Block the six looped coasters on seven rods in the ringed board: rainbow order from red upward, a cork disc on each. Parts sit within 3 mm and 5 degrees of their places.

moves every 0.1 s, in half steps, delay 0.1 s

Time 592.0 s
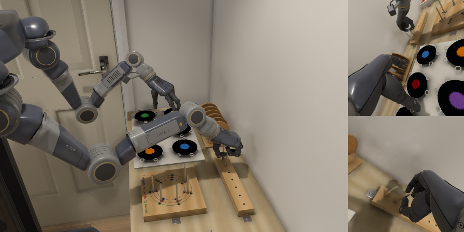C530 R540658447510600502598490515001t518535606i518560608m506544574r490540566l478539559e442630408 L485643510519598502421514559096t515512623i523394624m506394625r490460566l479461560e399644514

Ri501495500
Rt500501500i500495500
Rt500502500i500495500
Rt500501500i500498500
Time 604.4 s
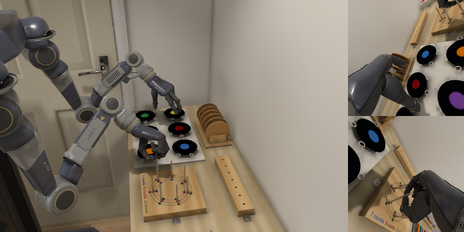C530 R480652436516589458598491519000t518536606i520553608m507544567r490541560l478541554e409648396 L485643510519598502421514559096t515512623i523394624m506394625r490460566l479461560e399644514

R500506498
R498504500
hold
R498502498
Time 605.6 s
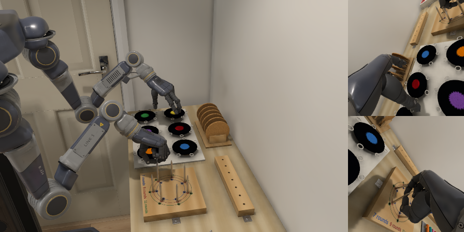C530 R480654433513596476598491517000t518536606i520553608m507544567r490541560l478541554e403650392 L485643510519598501421514559096t515512623i523394624m506394625r490460566l479461560e399644514

R502500480530500505500
R502500482528500504500
R501502486522500502500
R499504490514500501500
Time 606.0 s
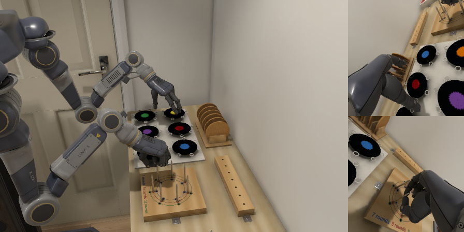C530 R480654430510600497598491515000t518536606i520553608m507544567r490541560l478541554e397650390 L485643510519598501421514559096t515512623i523394624m506394625r490460566l479461560e399644514

R498512496
R498516498
R498512498
hold
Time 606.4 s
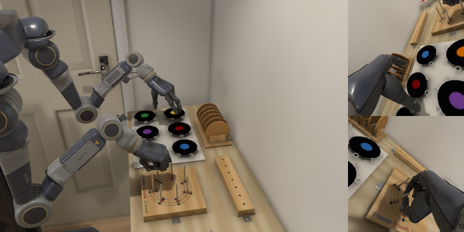C530 R480657429509600501599491515000t518536606i520553608m507544567r490541560l478541554e394650389 L485643510519598502421514559096t515512623i523394624m506394625r490460566l479461560e399644514

hold
hold
R498500500t501501500i500498499
Rt500499500i500499500
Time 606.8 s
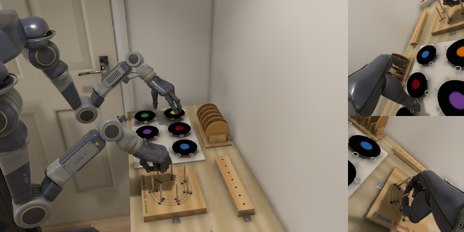C530 R480657429509600501599491514000t518536606i520553608m507544567r490541560l478541554e394650389 L485643510519598502421514559096t515512623i523394624m506394625r490460566l479461560e399644514

Rt500499500i500502500
Rt500497500i500503500 L500500500
Rt500496501i500504500 L512510499499504506500
R498498500t500494500i499509500m500500502r500500502l500500501 L524520498499508512500
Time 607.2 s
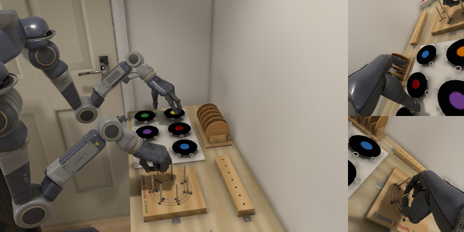C530 R480657429509600501599491514002t518533606i519556608m507544567r490541560l478541554e394650389 L486644510517599501421513560096t515512623i523394624m506394625r490460566l479461560e400643515

R500482500t500497500m500500504l500500502 L538532499500510520500
R500464498i499505500m500500505r500500503 L544542500500512524500
R500448496t500501500m499500505l500500502 L538546499500512518500
R501440492r500500502 L524546498501508510500
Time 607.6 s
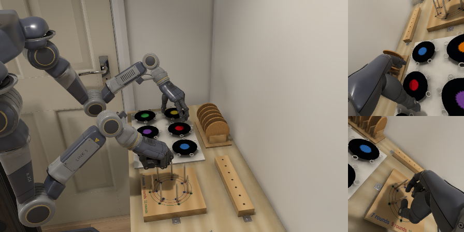C530 R481651429509600501599491514008t518530606i518563608m506544572r490541563l478541556e399650390 L495653510502600500426501567096t515512623i523394624m506394625r490460566l479461560e410638519

R510444477500502498500i499500500r500500502l500500502 L512540497
R522454456500506496500m500500501 L504532498500500500500
R534468437500508496500r500500502 L500520500
R541478421500510496500r500499502l501498502 L498506500
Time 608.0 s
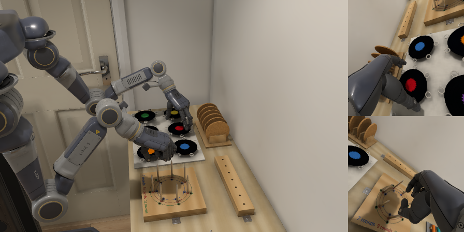C530 R486641420511599501599488511008t518530606i518563608m506544574r490541565l478541558e407649392 L497660510500600500427500568096t515512623i523394624m506394625r490460566l479461560e410638518

R545482416500510496500
R545482416501510494500l500499501
R545482416501510494500
R545480416499510494500
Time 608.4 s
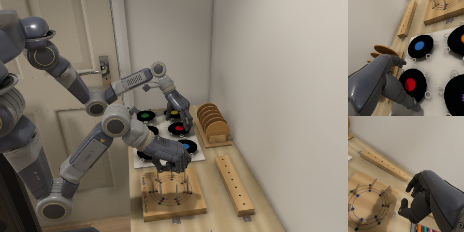C530 R496637402515599501599485503008t518530606i518563608m506544574r491540566l478539560e413648391 L497660510500600500426500568096t515512623i523394624m506394625r490460566l479461560e410638518

R545480418499510494500
R545482420501510494500l501500500
R543482421501510494500
R536484429500510496500
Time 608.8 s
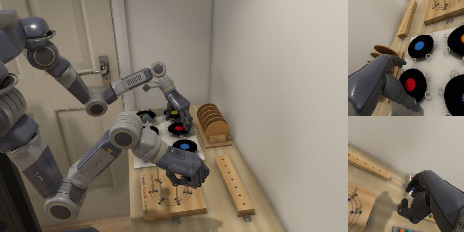C530 R507633384519598499598481496008t518530606i518563608m506544574r490540566l479539560e421645389 L497660510500600500426500568096t515512623i523394624m506394625r490460566l479461560e410638518

R527488446500508496500
R517490465
R508494483498502498500
hold
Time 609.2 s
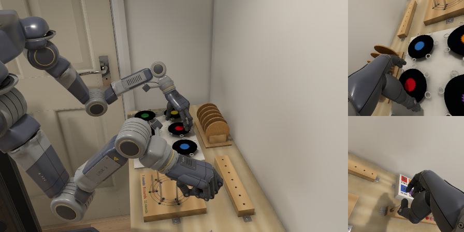C530 R512631375520598499598480492008t518530606i518564608m506544574r490540566l479539560e425643387 L497660510500600500426500568096t515512623i523394624m506394625r490460566l479461560e410638518

hold
hold
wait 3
L500498502
hold
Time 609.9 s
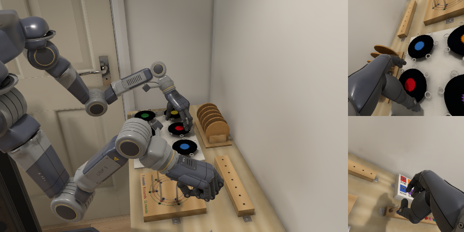C530 R512631375520598498598479492008t518530606i518564608m506544574r490540566l479539560e425643387 L497660510500600500426500568096t515512623i523394624m506394625r490460566l479461560e410638518

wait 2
Rt500499501i500501502m500500501
Rt500494508i499510511m500500509
Rt501478517i499524516m499513533
Rt499466516i502534513m498542547
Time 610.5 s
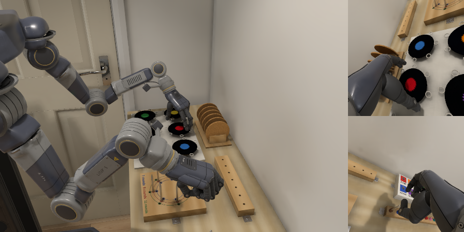C530 R512631375520598498598479492015t518526612i517571617m506543581r490540566l479539560e425643387 L497660510500600500426500568096t515512623i523394624m506394625r490460566l479461560e410638519

Rt500469508i505528504m500554538
Rt497480500i505513500m501543516
Rt498491498i505505499m502524502
Rm501512499
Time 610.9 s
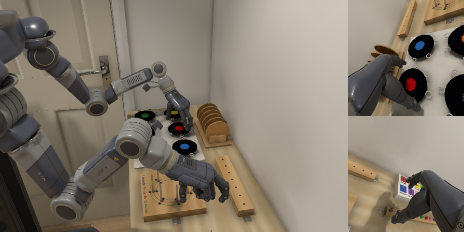C530 R512631375520598498598479492094t516490624i521602625m505597626r490540566l479539560e425643387 L497660510500600500426500568096t515512623i523394624m506394625r490460566l479461560e410638519

hold
L496502500498500498500
L494504501495500494500
L494508503491500489500
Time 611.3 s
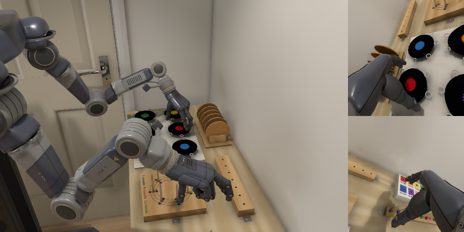C530 R512631375520598498598479492096t516488623i524604625m506606625r490540566l479539560e425643387 L497661510501600499426501568096t515512623i523394624m506394625r490460566l479461560e409639518

L494512503489500487500
L494518501491500491500
L496522502
L500520498
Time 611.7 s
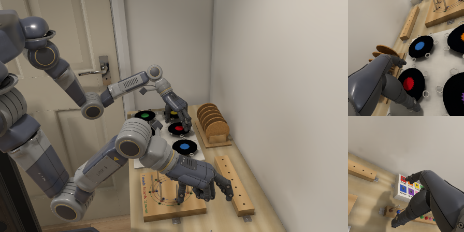C530 R512631375520598498598479492096t516488623i524604625m506606625r490540566l479539560e425643387 L496664510508599492427511567096t515512623i523394624m506394625r490460566l479461560e405641516

L505510494
L507504491504500502500
L505502492507498507500
L502502496509500509500
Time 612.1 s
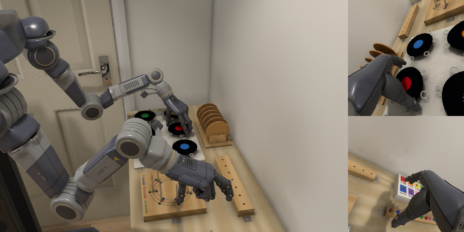C530 R512631375520598498598479492096t516488623i524604625m506606625r490540566l479539560e425643387 L497667509507600494427509567096t515512623i523394624m506394625r490460566l479461560e406641516

L500504498509500509500
L498502500507500509500t500495501i500508501m500505500
hold
L496500502t500495501i501507500m500505500
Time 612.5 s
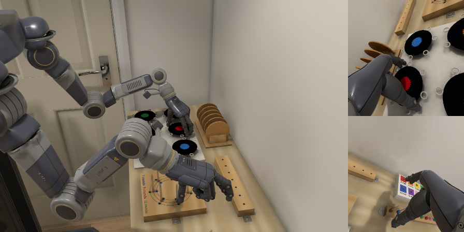C530 R512631375520598498598479492096t516488623i524604625m506606625r490540566l479539560e425643387 L497667509500600500426500568096t515509624i523400625m506397625r490460566l479461560e409639517

Lt500496501i500501500m500501500
Lt500491502i500502501m500502500r500499498l500499498
Lr500500497l500500497
Lt500491502i500504501m500504501r500500497
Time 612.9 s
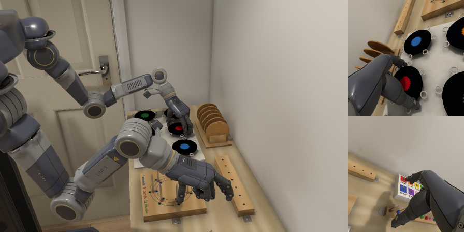C530 R512631375520598498598479492096t516488623i524604625m506606625r490540566l479539560e425643387 L497667509500600500426500568094t515508624i524401625m506397625r490460565l479461559e408640517

Li500505501m500505501r500500497l500500497
Lr500500497
Lr500500497l501499498
hold
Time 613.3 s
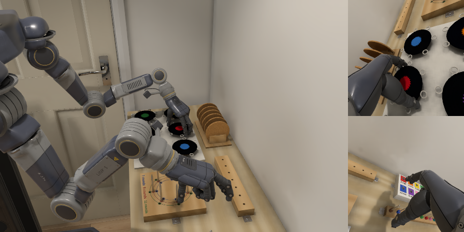C530 R512631375520598498598479492096t516488623i524604625m506606625r490540566l479539560e425643387 L497667509500600500426500568093t515508624i524401625m506398625r490460561l479461555e408640517

Lr500499498l500499498
hold
L498488500
L498470500r500498499
L498450500
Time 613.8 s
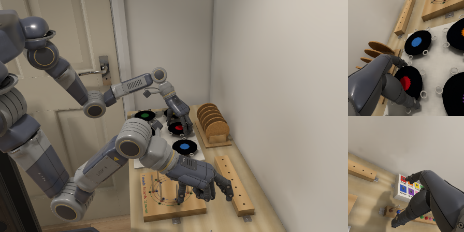C530 R512631375520598498598479492096t516488623i524604625m506606625r490540566l479539560e425643387 L497665509500600500426500567093t515508624i524401625m506398625r490459559l479460553e409639517

L498434498
L498426496
L497424492
L496430478
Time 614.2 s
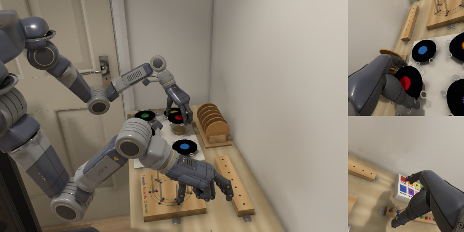C530 R512631375520598498598479492096t516488623i524604625m506606625r490540566l479539560e425643387 L497649508500600500426500568093t515508624i524401625m506398625r490458558l479460553e414636520

L494440457500498500500
L491458437500496500500
L489476415500494500500
L490490403500492500500
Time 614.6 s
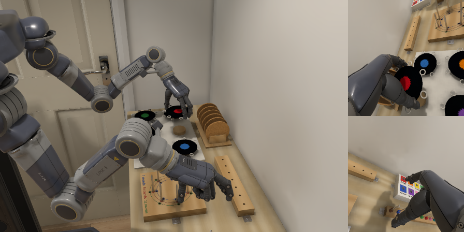C530 R512631375520598498598479492096t516488623i524604625m506606625r490540566l479539560e425643387 L496640495500600500424500565093t515508624i524401625m506398625r490458558l479460553e417635517

L489496399500492500500
L488500401500492500500
L488500401498494500500t501492501i499504500m501504500e506504474
L488498401498494500500
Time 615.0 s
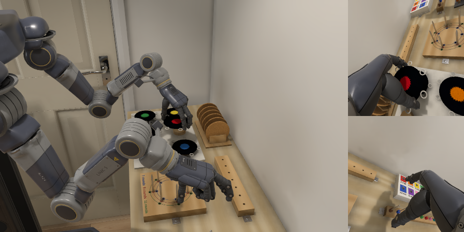C530 R512631375520598498598479492096t516488623i524604625m506606625r490540566l479539560e425643387 L494640473500600500421500561093t515508624i524402625m506398625r490458558l479460553e418636510

L488498401500492500500
L487498398500492500500
L489498399500494498500
L488498401500494498500
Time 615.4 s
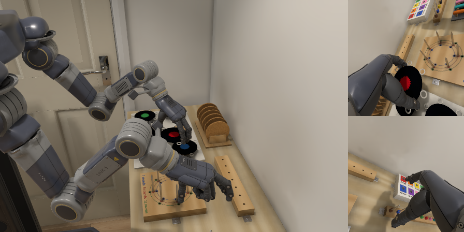C530 R512631375520598498598479492096t516488623i524604625m506606625r490540566l479539560e425643387 L492639450500600500417500556093t516508624i523401625m507398625r490458558l479460553e422635502

L486500402498494500500
L488500403498494500500
L490498407500492500500
L489502419
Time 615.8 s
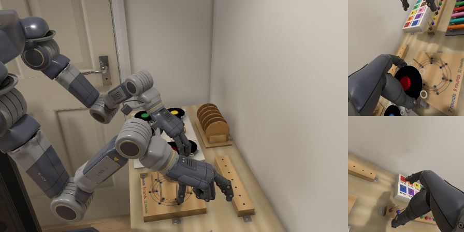C530 R512631375520598498598479492096t516488623i524604625m506606625r490540566l479539560e425643387 L490640429500600500414500552093t516508624i523401625m507398625r490458558l479460553e427632492

L489510437498496498500
L493518459498496498500
L496526480
L497522494
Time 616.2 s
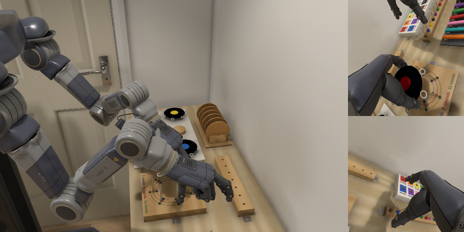C530 R512631375520598498598479492096t516488623i524604625m506606625r490540566l479539560e425643387 L488644418500600500413500550093t516508624i523401625m507398625r490458558l479460553e427631487

L496510500
hold
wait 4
L498498504
hold
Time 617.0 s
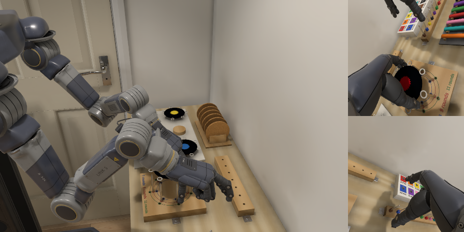C530 R512631375520598498598479492096t516488623i524604625m506606625r490540566l479539560e425643387 L488645418500600500413501550093t516508624i523401625m507398625r490458558l479460553e426632487

hold
hold
L500508500502500500500
L502518500502502500500
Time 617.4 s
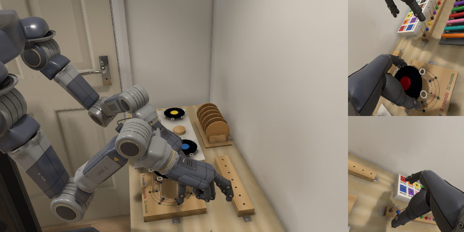C530 R512631375520598498598479492096t516488623i524604625m506606625r490540566l479539560e425643387 L488646418500600500413500550093t516508624i523401625m507398625r490458558l479460553e426632487

L500524502
L498528502
L498534502
L498540502t499492502m499504501
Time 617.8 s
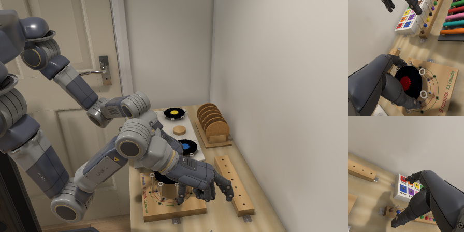C530 R512631375520598498598479492096t516488623i524604625m506606625r490540566l479539560e425643387 L489652418500600501414500550093t516508624i523401625m507398625r490458558l479460553e424634488

L498546502
L498546502
L498540502
L498530502t500494501i500503501m500503500
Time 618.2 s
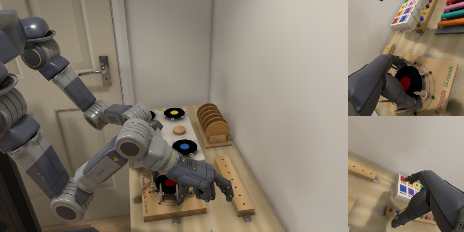C530 R512631375520598498598479492096t516488623i524604625m506606625r490540566l479539560e425643387 L489662418500600501414500551093t515508624i523401625m506398626r490458558l479460553e420637489

L498518502t500498500i500501500m500501500
L498506502t500501500i500499500m500499500
Lt500502500i500498500m500498500
Lt500503500i500496500m500497500
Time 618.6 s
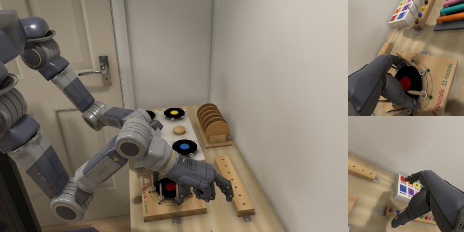C530 R512631375520598498598479492096t516488623i524604625m506606625r490540566l479539560e425643387 L489665418500600501414500550096t515510624i523400625m506396626r490458558l479460553e419638489

L500498500t500503499i500496500m500498500
L502498498i500495499r500500502l500501502
L502498498r499500503l500501504
Lr500502506
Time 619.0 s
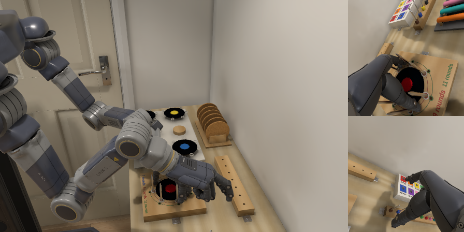C530 R512631375520598498598479492096t516488623i524604625m506606625r490540566l479539560e425643387 L489665418500600501414500550096t515513623i523394624m506395626r490458560l478460555e420637489

Lm501499500l500500503
hold
Li500501500r500500502l500500502
L498486502e510492505
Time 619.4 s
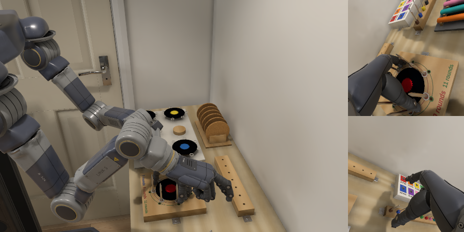C530 R512631375520598498598479492096t516488623i524604625m506606625r490540566l479539560e425643387 L489665418500600501414500550096t515513623i523394624m507394626r490460565l478461558e420637489

L498468502t500497501i500503501m500503499l501500501
L498450502i500502501m500502500
L498438502t500496501i500502501
L498428502t500497501i500503501m500503500
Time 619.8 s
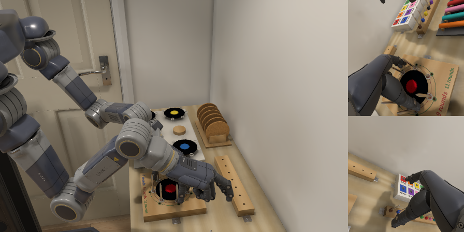C530 R512631375520598498598480492096t516488623i524604625m506606625r490540566l479539560e425643387 L489655418500600500414500550096t515510624i523396625m507396625r490460566l479461559e423634489

L498428500t500497501m500501500
L499432508t500497500i500504500m500505500
L502442522500502500500t500494501i500502500m500501500r500500499
L507460539502508496500t500497500i500503500m500503500r499500500
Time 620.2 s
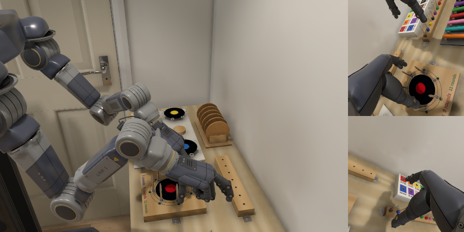C530 R512631375520598498598480492096t516488623i524604625m506606625r490540566l479539560e425643387 L490641420500600500414500551090t515505625i523401625m507400625r490460566l479461559e429630488

L509480553503514490500t500498500i500501500
L511494563503516488500t500496501i500503501m500503500r500500498l500500498
L512498573503518488500t500496500i501504500m500505500r501500500l500501500
L513498577505520488500m500505500r500500501
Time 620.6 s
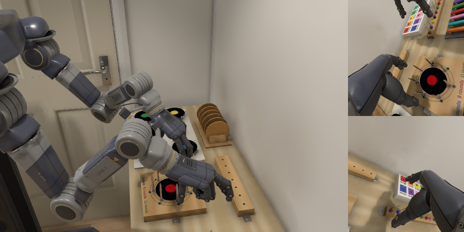C530 R512631375520598498598479492096t516488623i524604625m506606625r490540566l479539560e425643387 L493638433509600502421505561082t515500625i523404626m506403625r490460565l479461558e426633496

L513498577505518488500i500503499m500505500l500500501
L513498577503518486500t500498500i500503500m500505500
L513500577503518486500t500497500i500505500m500505500
L513498579505518488500i500505500m500505500
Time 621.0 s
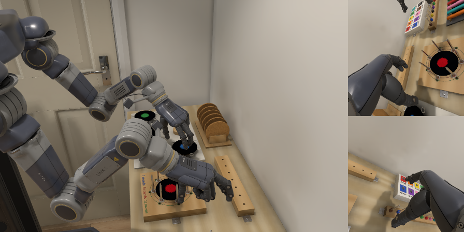C530 R512631375520598498598479492096t516488623i524604625m506606625r490540566l479539560e425643387 L497638450519598504431511572074t515498625i524409626m506410625r490460566l478461559e420636504

L515498580505518488500t500497500i500504500m500505500
L515498578505520488500t499492500i500505500m500505500e485502537
L513500577505520488500t499497500i500505500m500505500e487500537
L513498577505518486500t500492500i500505500m500505500
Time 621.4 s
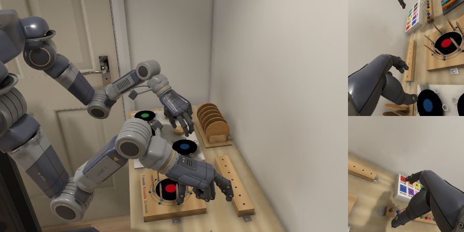C530 R512631375520598498598479492096t516488623i524604625m506606625r490540566l479539560e425643387 L501638468528596504444514581061t515492625i524416625m506416625r490460566l478461559e417637512

L513498577505518486500t500497500i500505500m500505500
L515498578505518488500t500493500i500505500m500505500
L515498578503518488500t500497500i500505500m500505500
L513500577503518486500t500497500i500505500m500505500
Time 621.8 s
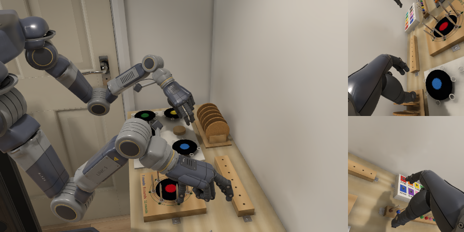C530 R512631375520598498598479492096t516488623i524604625m506606625r490540566l479539560e425643387 L505637485538592502457516589049t515486625i524422625m506422625r490460566l478461559e414636518

L513498579505518486500t500497500i500505500m500504500
L515498580505520488500t500496500i500505500m500505500
L515498578505520488500t500495500i500504500m500504500
L513500577505518486500t500495500i500505500m500505500
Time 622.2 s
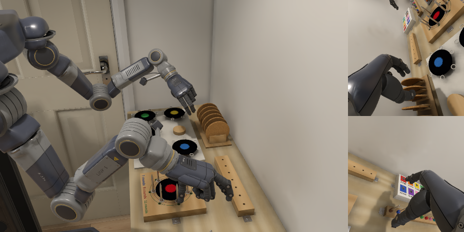C530 R512631375520598498598479492096t516488623i524604625m506606625r490540566l479539560e425643387 L509637502547588498472516595039t515482625i524428626m506428625r490460566l478461559e415633524

L513500577505518486500t500494500i500504500m500504500
L514498575505518488500t500494500i500505500m500504500
L514498569505518488500t500498499i500501500m500501500
L511502555505516488500t500494498i500504499m500503499r500500499l501500499
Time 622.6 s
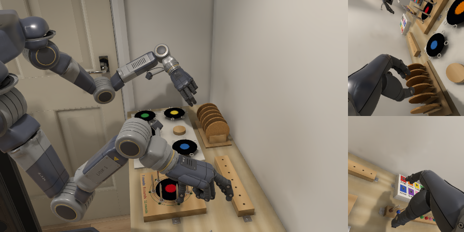C530 R512631375520598498598479492096t516488623i524604625m506606625r490540566l479539560e425643387 L512637519555584494487515598028t515476625i524433626m506433625r490460566l478461559e418627530

L509504539503514490500t500495500i500504500m500504500r501500500l501500500
L513512533503510494500m500504500
L523524532t500497500i500503500m500503500l500500501
L526532524i500501500m500501500r499500500
